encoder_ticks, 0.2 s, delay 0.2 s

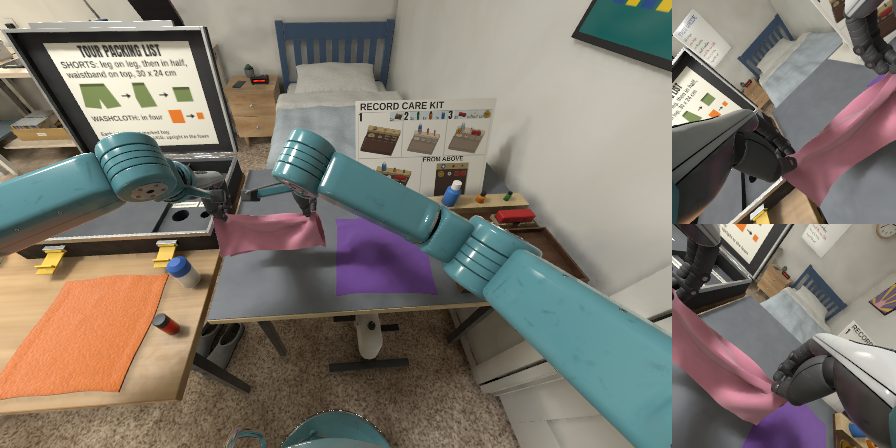R joints 70 -1 -64 89 22 -99 64, 531 62 178, 1 0 -100, 100 5 1, 0, tips 17 42 123, 21 56 125, 4 54 124. L joints 75 57 -69 119 47 -80 63, 519 245 176, -1 0 -100, -100 -5 0, 0, tips 17 -42 123, 22 -55 125, 5 -52 124. Torso joints 287. Base. Head 0 49. Camera 154 0 559, 66 0 -75, 0 -100 0
2847,2034,1323,3063,2301,920,2772,0,17,42,123,21,56,125,4,54,124,2904,2692,1263,3398,2586,1138,2763,0,17,-42,123,22,-55,125,5,-52,124,287,0,0,2048,2049,2601

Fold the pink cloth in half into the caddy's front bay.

2847,2035,1324,3064,2301,920,2772,0,16,52,119,21,49,121,4,52,123,2905,2691,1263,3398,2586,1137,2764,0,17,-52,119,21,-45,121,5,-51,123,287,11,-20,1986,2048,2601
